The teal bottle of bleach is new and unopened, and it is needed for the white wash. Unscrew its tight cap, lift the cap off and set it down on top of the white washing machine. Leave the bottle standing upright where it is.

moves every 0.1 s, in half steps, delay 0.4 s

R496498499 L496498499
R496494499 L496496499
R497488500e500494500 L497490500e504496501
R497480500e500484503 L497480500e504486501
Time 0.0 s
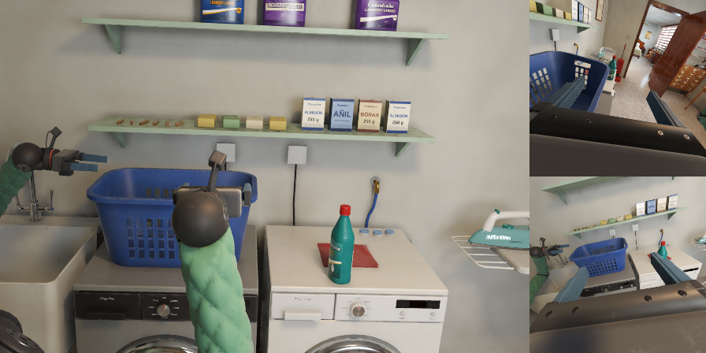C516 R481576483501507600600496499110e501690394 L380601612599507509509497400110e243678656

R496470499e500476503 L497470500e503476500
R496462499e500468503 L496464499e503468500
R496454499e500458500 L496456499e504462501
R496448499e500452497 L496448499e508458503
R496438499e499442492 L497440500e514452505
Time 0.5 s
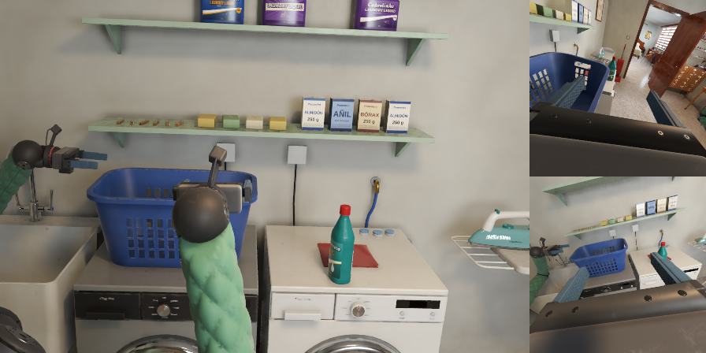C516 R481573483501507600600496499110e501688393 L380598612599507509509497400110e243676656

R498442499e500444497 L498442499e509452504
R498448499e502454501 L497450498e504456501
R497454500e500460503 L496454499e503460500
R496452499e500458503 L496452499e503460500
R496448499e500454500 L496448499e504456501
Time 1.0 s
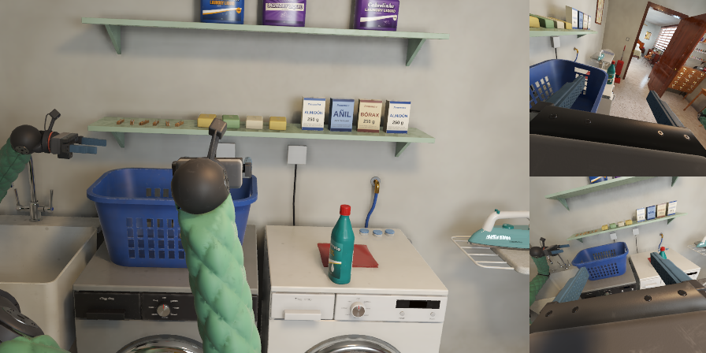C516 R481561483501507600600496499110e501676392 L380586612599507509509497400110e244665657

R496448499e500452500 L496448499e504456501
R496448499e500454500 L497450500e504456501
R496448499e500454503 L497450500e504456501
R496448499e502452501 L497448500e504456501
R496454499e500458503 L496454499e503460500
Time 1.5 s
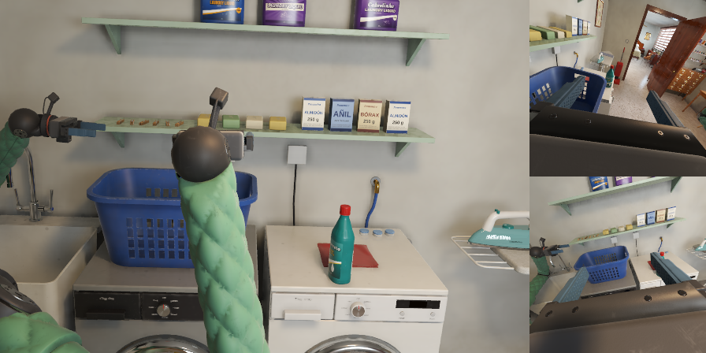C516 R482548483501507600600496499110e501664392 L380574612599507509509497400110e244653657

R496452499e500456500 L496454499e503460500
R497454500e500458503 L496454499e500460500
R496452499e500458503 L496452499e504460501
R496452499e500456503 L496452499e504460501
R496450499e500456503 L497452500e503458500
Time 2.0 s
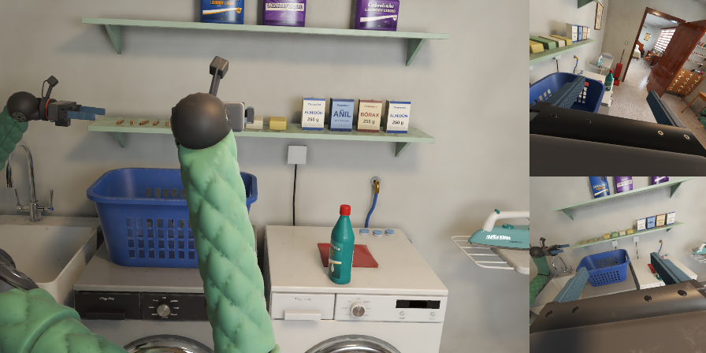C516 R481536483501507600600496499110e501651392 L380562612599507509509497400110e244640657

R496450499e500454503 L496450499e503456500
R496448499e500452500 L496448499e504456501
R496450499e500454500 L496450499e504458501
R494448501e502452501 L496450499e504458501
R494452501e500456503 L496454499e503460500
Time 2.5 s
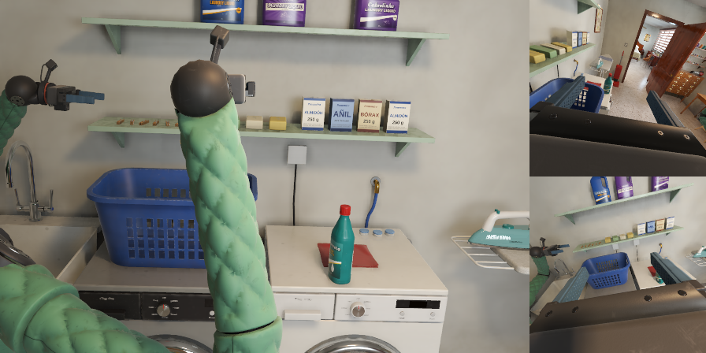C516 R481525483501507600600496499110e501640392 L380550612599507509509497400110e244629657

R496450499e502456501 L496452499e504458501
R497452500e502458501 L497452500e504460501
R496456499e500462503 L496458499e503464500
R496464499e500470510 L496464499e497466498
R496472499e502480511 L496472499e495474496
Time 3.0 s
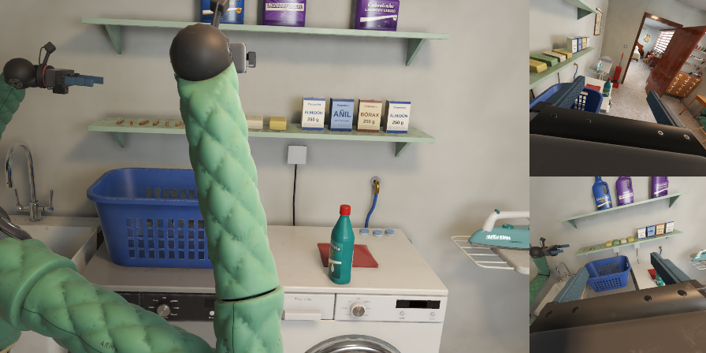C516 R481513483501507600600496499110e501627392 L380538612599507509509497400110e244616657

R496482499e501488506 L494482501e500486500
hold
hold
L497496500
hold
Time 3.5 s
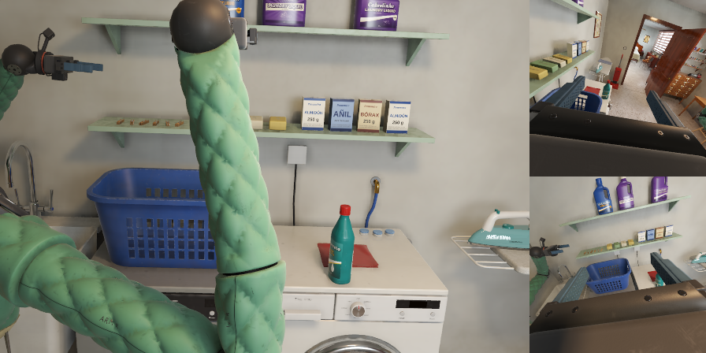C516 R481504483501507600600496499110e501618394 L380529612599507509509497400110e243606656

hold
R500504507499502502460 L484490495500498503500
R507514518496504505460 L470484493502494511500
R516532535490506510460 L458478489503490520500
R527546548488508513469 L456478485504484525500
R536556559487510518500 L470486480504478528500
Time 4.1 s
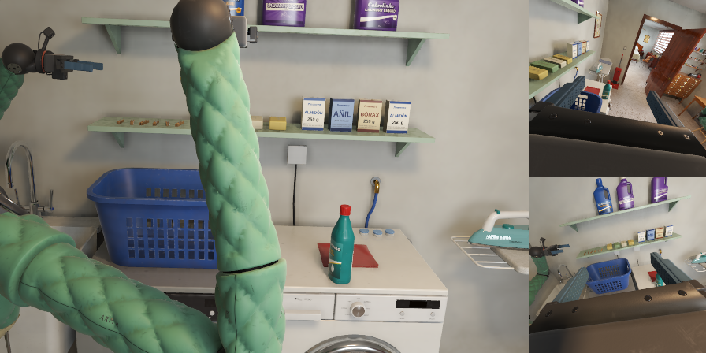C516 R482503483501507600600496499110e501618394 L380528612599507509509497400110e243605656

R539558562486512519500 L490500477502474527500
R542560564483514520500 L519518474505470524500
R540558563484514518500 L543532472506466519500
R539556562486514519500e494474481 L564542471505466514500
R539554562486514519500e498468483 L576550472506468509500
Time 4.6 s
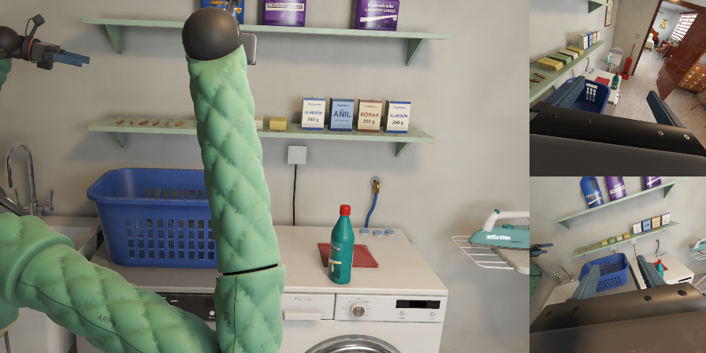C516 R487513492506515599600505493066e500619392 L372525609595523520520502402110e244592658

R539552564486514519500 L582556474505472506500
R536552565484516518500 L581556476505472504500e615446504
R535548564485516516500 L580554477503474502500e582416491
R533546562485518516500 L580556480504476501500e569400482
R536546562485518516500 L582558481503480500500e571404476
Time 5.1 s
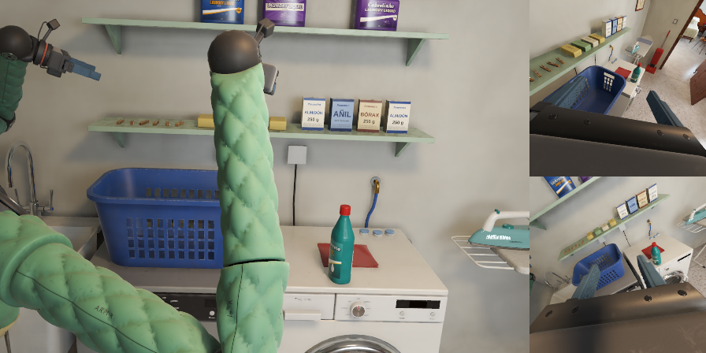C516 R499528509513530594596521480066e498615386 L385534603581535546546510412110e274575664

R538548566484518518500 L586560482502480501500e578400469
R540548567484516518500 L586560485502480501500e584400461
R540546567485518516500 L586560485502480501500e590398453
R537544568486520515500 L584560485501482498500e593400442
R532542564486520515500 L581558486501484498500e595404434
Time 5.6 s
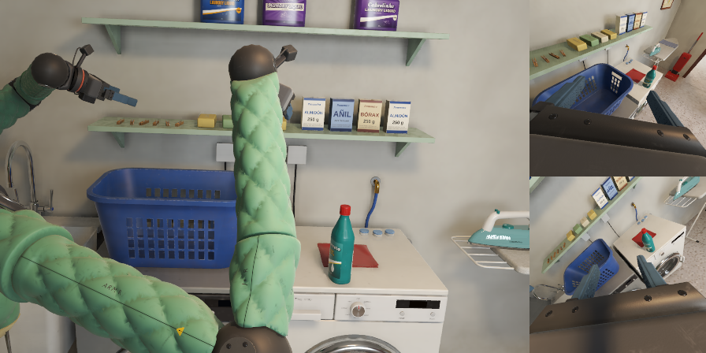C516 R509542526520545587587531463066e502606390 L407549597568535564564514425110e298554661

R532542564485520516500 L582560487500484500500e601414428
R535540564485520514500 L584560488500484500500e607432428
R535542566485520514500 L584562491500486500500e613462432
R537544568485522514500 L586564492498486499500e615476434
R537544568485522514500 L586564495498488499500e611490438
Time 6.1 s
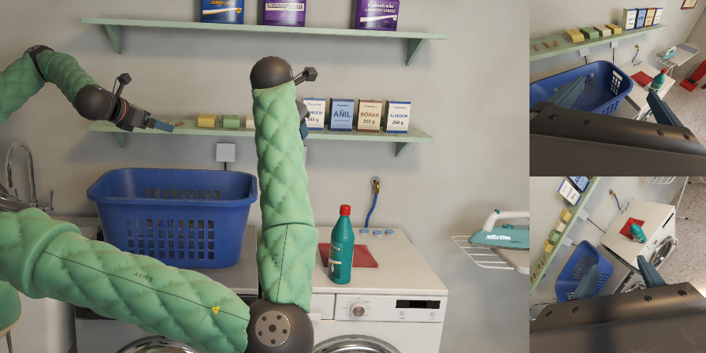C516 R521555543525560576575538445066e510609411 L430565593556533576576516437110e321527647

R535542566484522511500 L586564495498488499500e610516450
R534542565484524511500 L585564496498490499500
R532540564486524509500 L584566498498492499500
R532542567486524509500 L584566501500494497500
R532540564486524509500 L585566504500494497500
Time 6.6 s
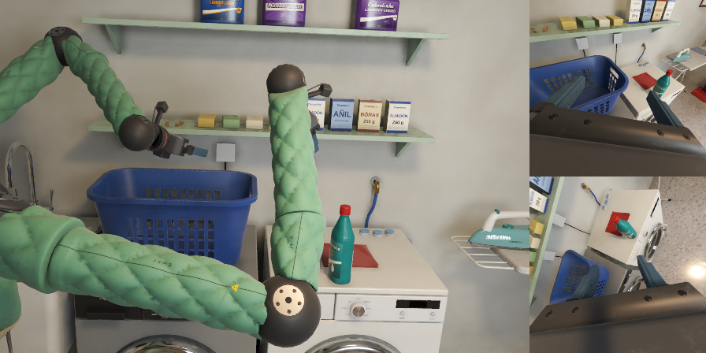C516 R531567560529573562558538428066e514610432 L453582591545531584584516448110e347514629

R532540564486524509500 L585566506500496497500
R531542566485526506500 L587566508498498496500
R530542563486526505500 L584564511
R529542564486526505500 L585564514498502496500e565570474
R529540564486526505500 L584564518498506496500e559568474
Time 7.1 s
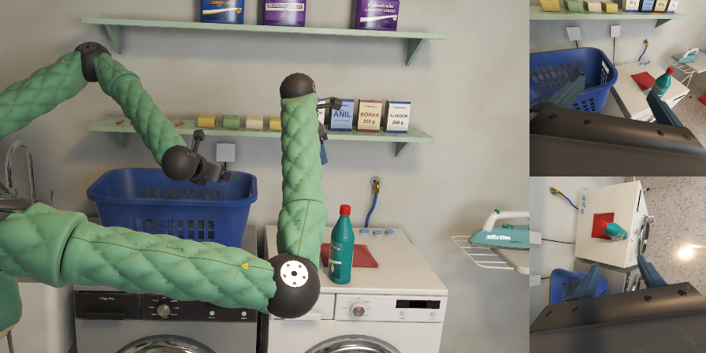C516 R541579577532583545538532413066e515609453 L475599592538531587588515456110e370526621

R529542564486526502500e486480585 L584564521498508496500e553590490
R528540563487528500500e487466578 L584564525498510496500e546594495
R527542560487528500500e480472583 L583566530498510496500e546594489
R526544562487528500500 L587564530499514494500e542584484
R524544561488528499500 L588564533498516493500e536580485
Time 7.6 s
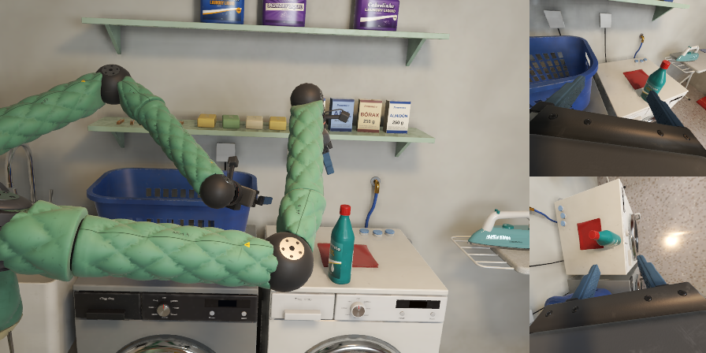C516 R550591594535590526515522404066e513607474 L498616595539530587589512456110e386541614

R523544560488528496500e465480596 L584560535498518493500
R520544560489530494500e462466597 L581558538499520494500
R520544560489530494500e454466608 L584560541499524494500
R518544556490530493500 L583558542498526493500
R515548556492530491500 L585558544498526493500e516608495
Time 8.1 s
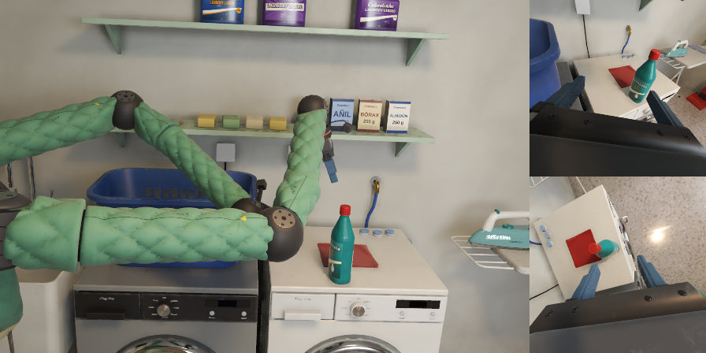C516 R558604610537593506490510401066e508601493 L521634602548529583585508448110e396559612

R514548555492528491500 L578552546498526493500e510618500
R511544548492526491500 L571550546498526493500
R506538539494522491500 L562542541499524494500
R502526524496516492500 L544526528501520496500
R497514510499510494500 L524516515501514496500
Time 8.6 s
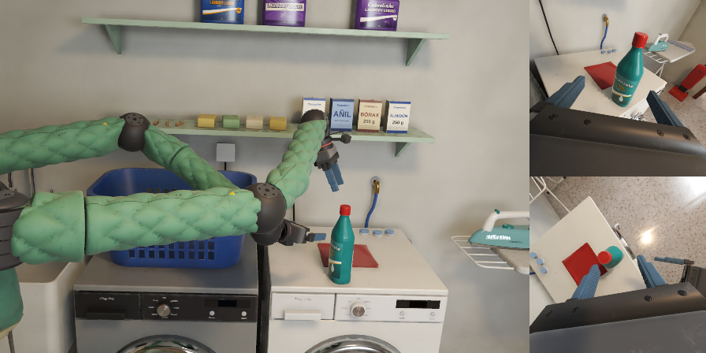C516 R564616625541590486465502407066e498594516 L544649613564527572574504433110e401576610

L508506506
hold
hold
R493498500500500500500
hold
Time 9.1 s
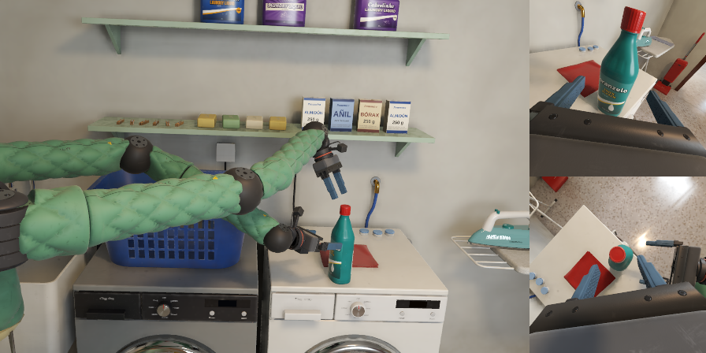C516 R567626635542587474449499414066e486592535 L558659621576524560562500421110e402591609

L496496502
hold
R492498494
L497494498
L494490498
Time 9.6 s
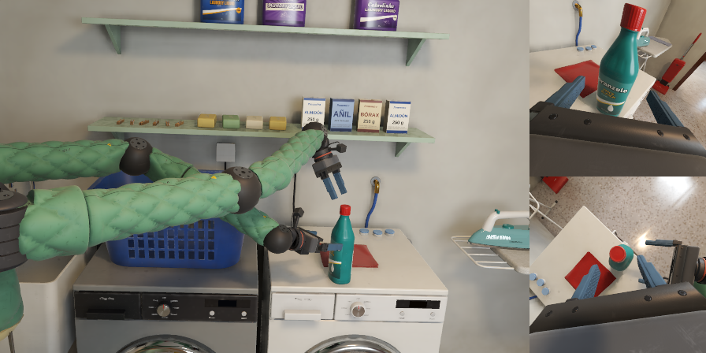C516 R567626635543587474448500414066e485591536 L559660622577524559561500421110e402592609

hold
hold
hold
hold
R498506493 L512502511500502500500
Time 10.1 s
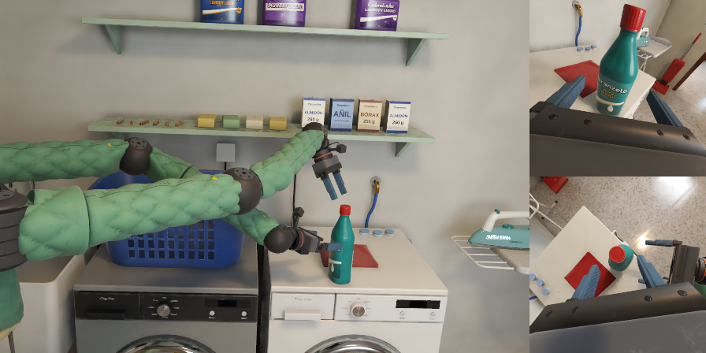C516 R567626635543587474448500414066e485592535 L559659621577524559561500421110e402591609

R503518490 L529508524500506500500e520564467
R511534486 L548516539500508500500e528588449
R516542485 L557524548500510500500e538594426
R515542484 L556522545500508500500e546592402
R508530486 L544514535500506500500
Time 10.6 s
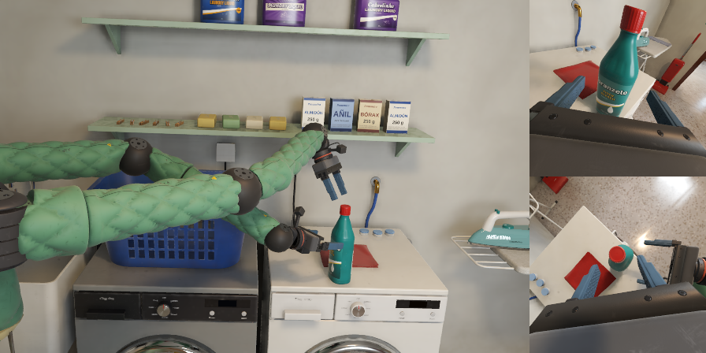C516 R568627634543587474448500414066e485592535 L561659623578524558560500420110e402592609

R501516488 L524504521
R497508490 L508498513
L498494506
R491498496
hold
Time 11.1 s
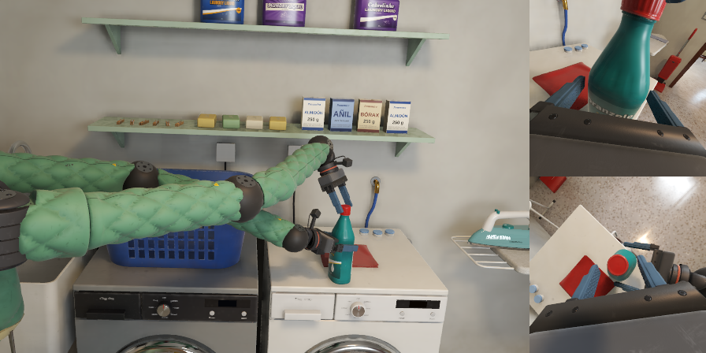C516 R573637632542587474448500414066e486596534 L575665633581525553555500416110e409607596

L490498497
R492496497500500500460 L490498497500500500460
R492496497500500500460 L490496497500500500460
R491496496500500500460 L490494497500500500460
R492496494502500501460 L490494497500500500460
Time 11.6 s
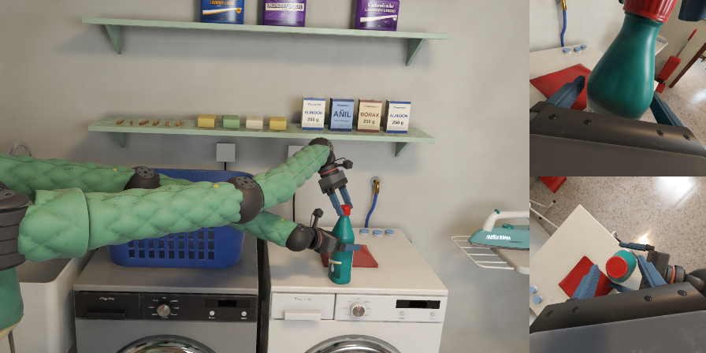C516 R573638631543587474448500414066e486597533 L577665635581524553555500416110e411610592

R492496494502500501490 L490494497500500500490
R494496495500500500490 L490494497500500500490
R492496497500500500490 L490494497500500500490
R492496497503496500500
R492496497503490500500 L490494497500500500500
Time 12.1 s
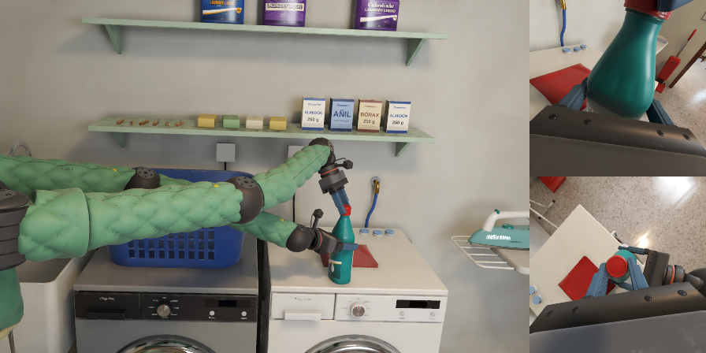C516 R573638631542587474448500415034e486597533 L577666634581524553555500416088e411610591

R494496498502482501500
R494496501500472500500 L490494497
R496496502502464501500
R497496500502458501500
R497496500503456500500
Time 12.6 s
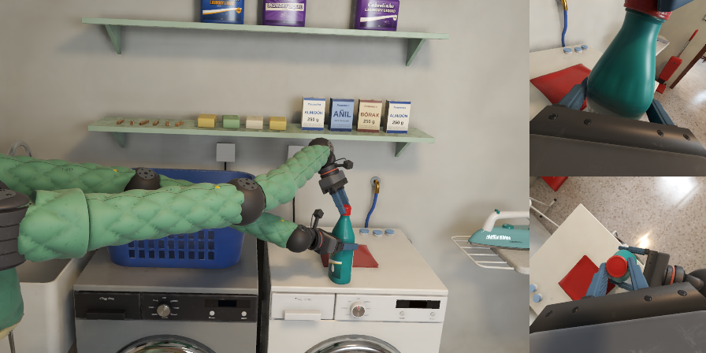C516 R573638631543587475451500413034e487598532 L577666635580524554556500417088e411610591

R496496502503456500500
R496496502502456501500
R496496502500456500500 L488494496
R494496501503458500500
R494496501503460500500
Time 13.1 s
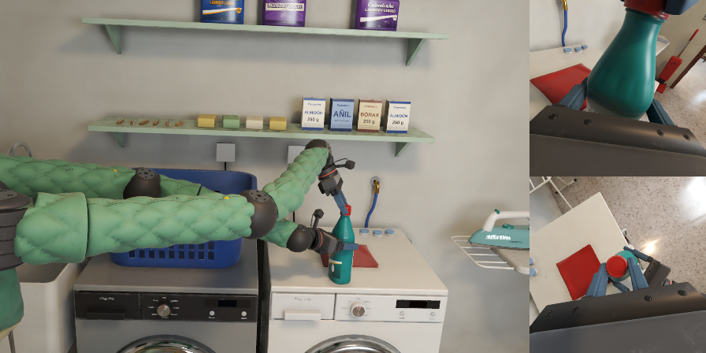C516 R573638632549587490480500402034e495601521 L577666635581524554555500417088e411610591

R496496502502460501500
R496496502500458500500
R496496502500458500500
R494496501502458501500
R494496501502458501500
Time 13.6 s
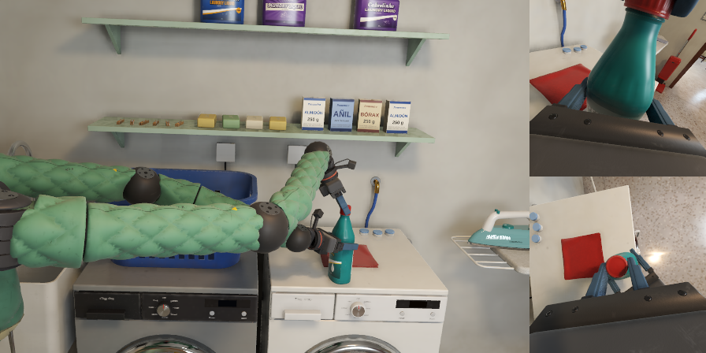C516 R573638632549587509517500401034e501604509 L577666635581524553555500416088e411610592

R496496502500460500500
R496496502500460500500
R496496502501460498500
R494496501503458500500
R494496501502460501500
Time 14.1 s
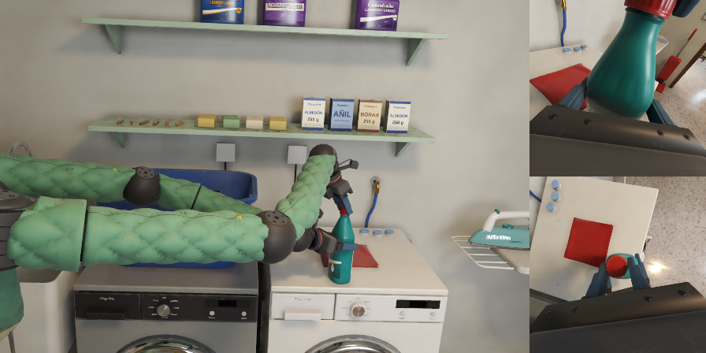C516 R573638632543587526551500414034e505606500 L577666635581524553555500416088e410610592

R494496501500458500500
R494496501500460500500
R494496501502458501500
R494496501500460500500
R494496501500460500500
